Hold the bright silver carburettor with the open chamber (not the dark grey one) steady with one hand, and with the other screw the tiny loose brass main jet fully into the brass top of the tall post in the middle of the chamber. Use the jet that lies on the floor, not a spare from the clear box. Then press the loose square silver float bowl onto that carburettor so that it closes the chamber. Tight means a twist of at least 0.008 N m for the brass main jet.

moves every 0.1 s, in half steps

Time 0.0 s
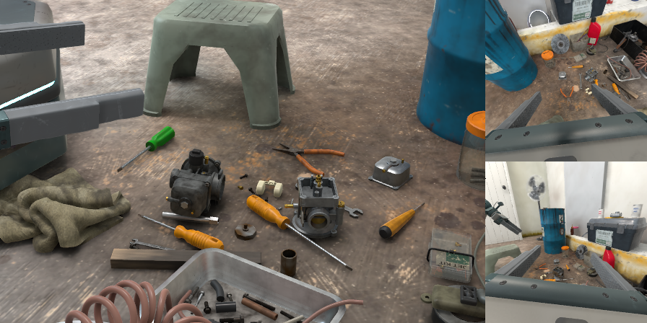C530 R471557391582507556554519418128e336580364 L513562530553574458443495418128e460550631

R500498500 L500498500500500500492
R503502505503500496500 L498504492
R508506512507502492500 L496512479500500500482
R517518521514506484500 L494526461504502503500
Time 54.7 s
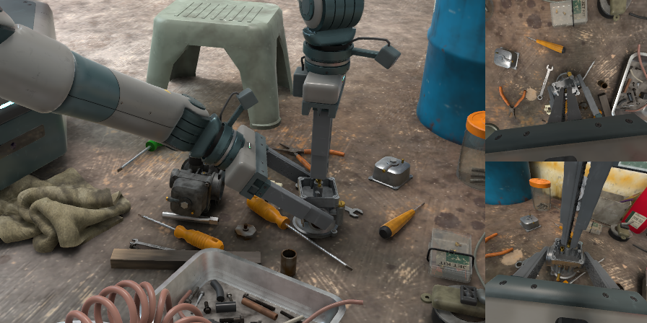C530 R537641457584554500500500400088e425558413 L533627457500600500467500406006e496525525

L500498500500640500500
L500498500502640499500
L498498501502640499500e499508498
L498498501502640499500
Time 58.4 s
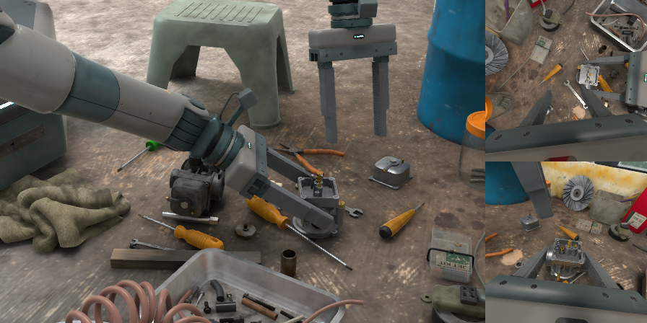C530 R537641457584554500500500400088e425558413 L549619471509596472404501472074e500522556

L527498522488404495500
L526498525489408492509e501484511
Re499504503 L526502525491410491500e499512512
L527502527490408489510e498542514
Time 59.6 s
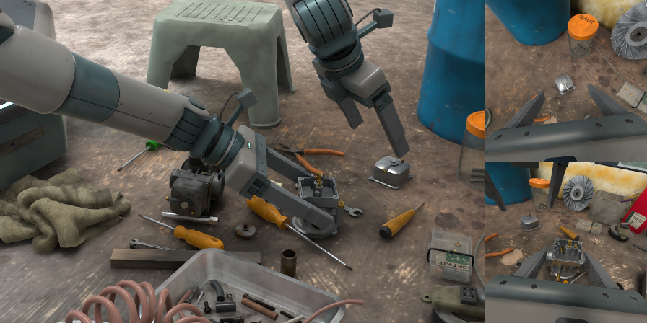C530 R537641457584554500500500400088e424558413 L562627487545586525549500413110e498536541

L507546528508420489500
L505546524505448493500
L506538517
hold
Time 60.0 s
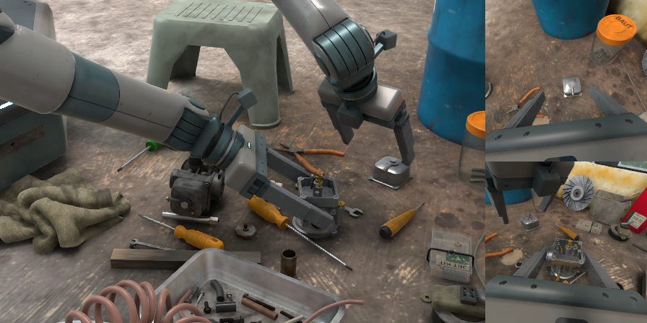C530 R537641457584554500500500400088e424558413 L564635492536583543577500437110e493545526

L502508504
L500500500
hold
hold
L507510505
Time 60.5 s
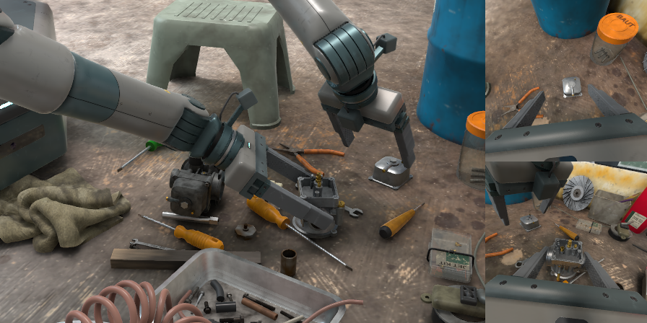C530 R537641457584554500500500400088e424558413 L564636492536583543577499437110e492546525

L517522512501502502491
L523538520503504501500
L526542521502504499497
L521540521
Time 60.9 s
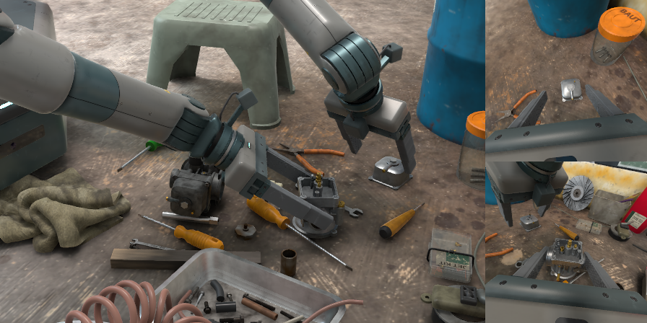C530 R537641457584554500500500400088e424558413 L567641495536583543576501436098e490550522

L518530518500502500500
L512522514
L507516510
L505510506
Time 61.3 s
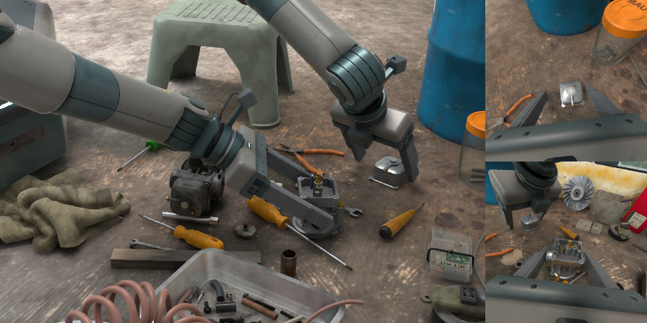C530 R537641457584554500500500400088e424558413 L570647497536583543576501435098e487554518

hold
hold
L499496503499500498484
hold
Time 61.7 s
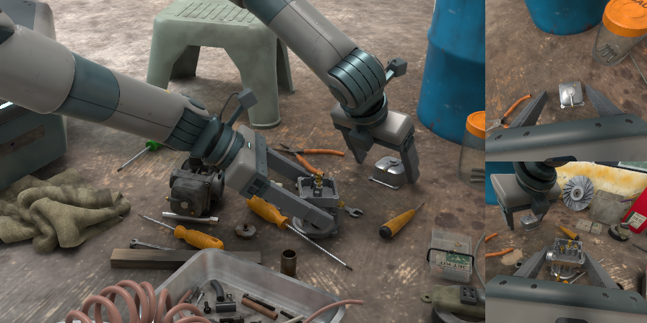C530 R537641457584554500500500400088e424558413 L570648497536583543576501435092e486555517

hold
hold
hold
L498496501500500500484
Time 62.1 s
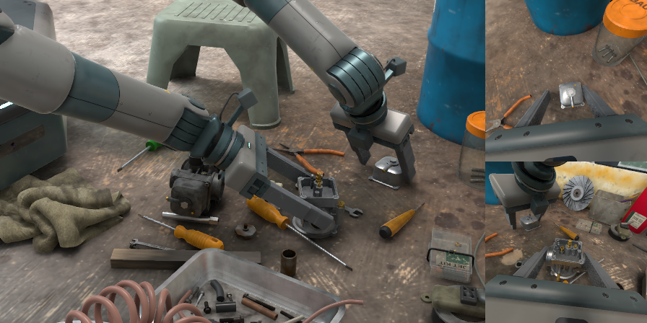C530 R537641457584554500500500400088e424558413 L570647498536583542576500435082e487555518

hold
L498496501500500500483
hold
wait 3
L498496501502500499490
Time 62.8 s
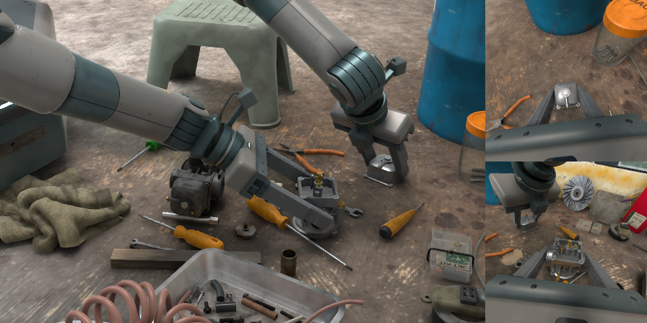C530 R537641457584554500500500400088e424558413 L570647498536583542576500435056e487555518

hold
hold
hold
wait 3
L496496500
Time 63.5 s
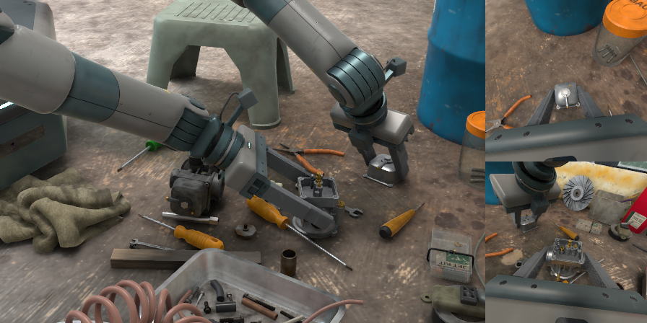C530 R537641457584554500500500400088e424558413 L570647498536583543576500435056e486555518

hold
hold
hold
L498476501
L500456500500502500500
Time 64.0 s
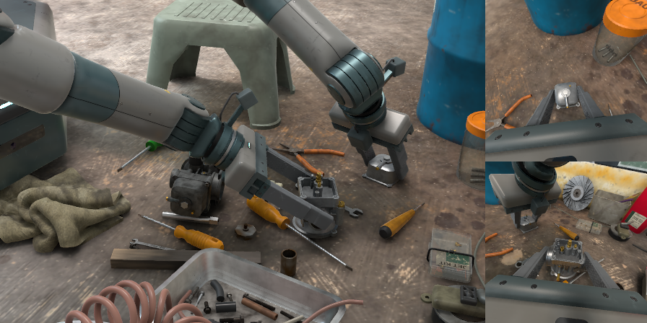C530 R537641457584554500500500400088e424558413 L570647498536583543576500435056e487555519

L500428496500512500500
L496410491498526501500
L492408484498546501500
L490412480500564500500e542416615
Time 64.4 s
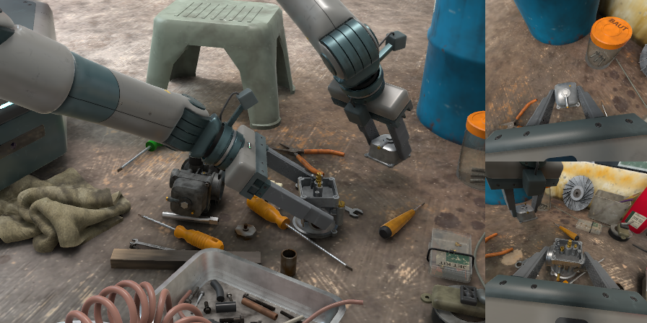C530 R537641457584554500500500400088e424558413 L570634496542583538567500426056e495543533

L488424477501576502500
L487432475501582502500
L486440471501584502500
L481446467501584502500
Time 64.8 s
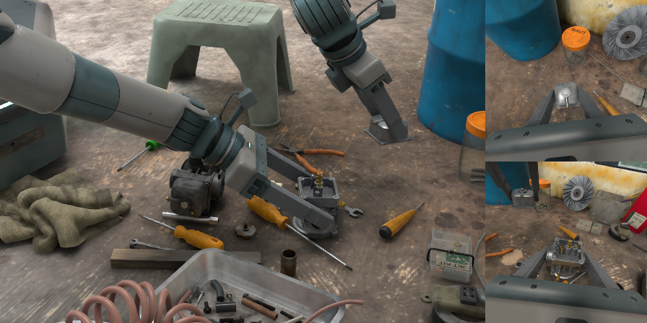C530 R537641457584554500500500400088e424558413 L568624493553583519534500406056e499531551

L476454461501584502500
L472460458498584501500e499464579
L466472454498584501500e497470566
L462480454498584501500e496476558
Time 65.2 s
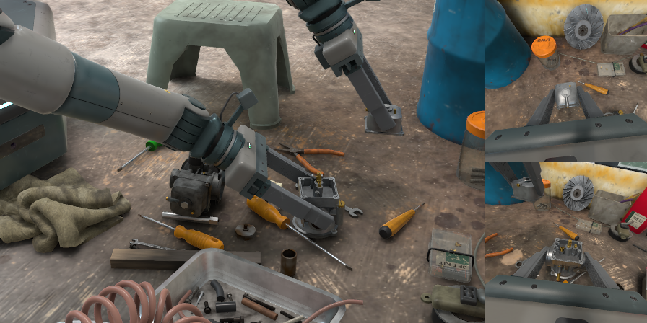C530 R537641457584554500500500400088e425558412 L564616485555583489479501402056e499525565

L458486452500584500500e496484545
L456492453500584500500e495484534
L453494450500584500500e498486519
L452494453500584500500e500474504
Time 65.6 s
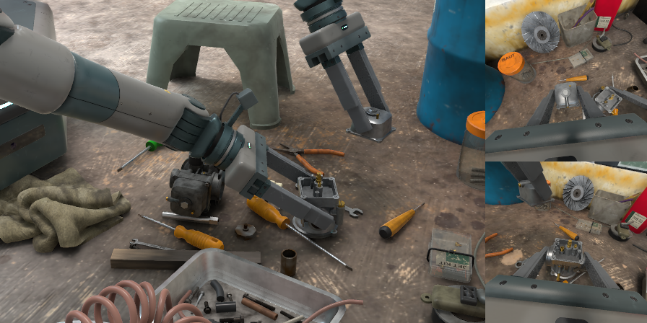C530 R537641457584554500500500400088e424558413 L557615477543583465436501423056e499521572

L453496454500578500500e503482492
L454494458498572501500
L454494458500568500500e499532498
L448496454500570500500e497566499
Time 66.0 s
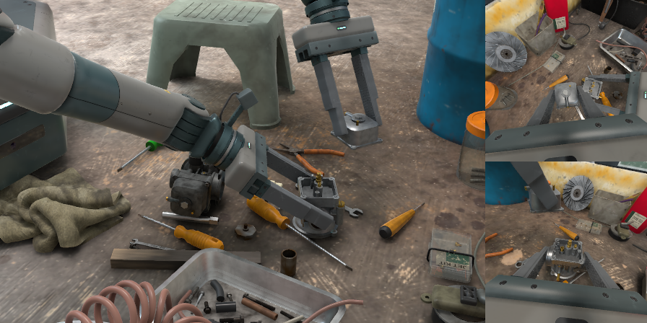C530 R537641457584554500500500400088e424558413 L549615470523583450409500458056e499520571

L441498449500572500500e496570491
L430502441498564501500
L426512436497552499500
L439528445499532498500
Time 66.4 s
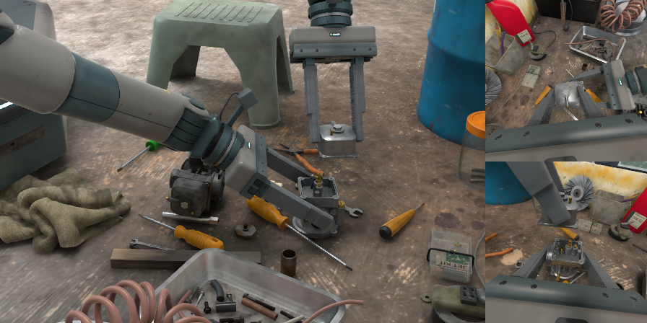C530 R537641457584554500500500400088e424558413 L538616460503583445400500493056e498530568

L459542462
L479544481
L489538492
L496532497
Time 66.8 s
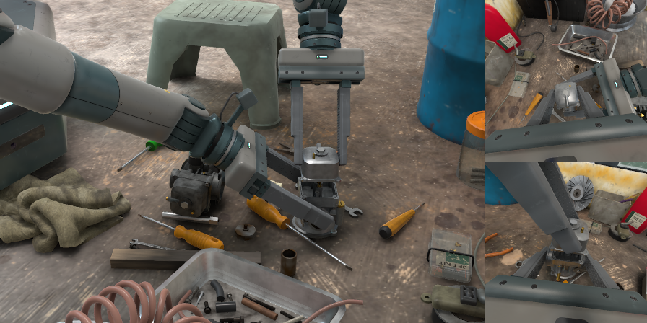C530 R537641457584554500500500400088e424558413 L533623455500583444400500500056e498535564

L500526500
L500516500
hold
hold
